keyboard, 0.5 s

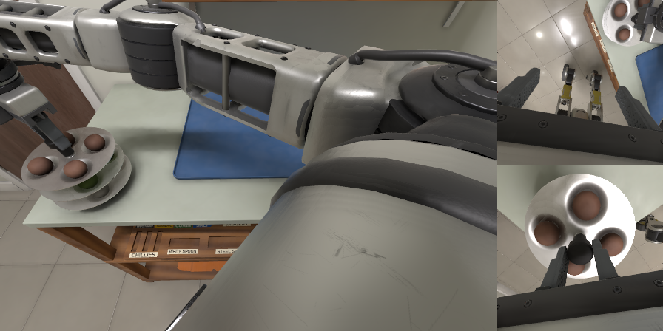R -394 311 311, 0 100 0, 89 0 -45, 34. L -395 47 106, 0 100 0, 63 0 78, 110. Base. Head -51 52. Camera 481, 0 79 62, 100 0 0

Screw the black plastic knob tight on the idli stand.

R> e42 x34
